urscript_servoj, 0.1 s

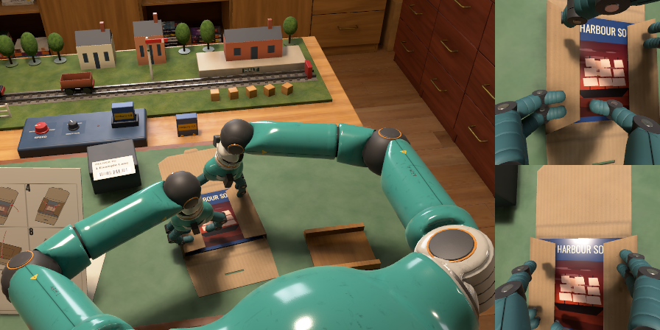R joints 98 41 -69 83 -112 72 -23, 628 -30 49, 35 16 -92, 1 -99 -17, 123, tips 0 -71 146, 12 70 147, -12 68 147. L joints 85 44 -60 106 -123 81 -18, 533 34 26, 33 -18 -92, -11 -98 16, 30, tips 0 25 130, 12 -23 130, -12 -22 130. Torso joints 413. Base. Camera -270 212 920, 72 -26 -65, -35 -94 0
servoj([1.7123, 0.7123, -1.2091, 1.4559, -1.9497, 1.2511, -0.4002]) # right
rq_move(6) # right
set_thumb([0.000, -0.071, 0.146]) # right
set_index([0.012, 0.070, 0.147]) # right
set_middle([-0.012, 0.068, 0.147]) # right
servoj([1.4768, 0.7690, -1.0442, 1.8576, -2.1394, 1.4208, -0.3068]) # left
rq_move(194) # left
set_thumb([0.000, 0.025, 0.130]) # left
set_index([0.012, -0.023, 0.130]) # left
set_middle([-0.012, -0.022, 0.130]) # left
set_torso([0.413])
set_base([0.000, 0.000, 0.0000])

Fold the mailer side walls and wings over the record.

servoj([1.7176, 0.7038, -1.2199, 1.4424, -1.9531, 1.2673, -0.3980]) # right
rq_move(4) # right
set_middle([-0.012, 0.069, 0.146]) # right
servoj([1.4633, 0.7908, -1.0346, 1.8670, -2.1283, 1.4023, -0.3264]) # left
rq_move(190) # left
set_thumb([0.000, 0.024, 0.130]) # left
set_middle([-0.012, -0.026, 0.132]) # left
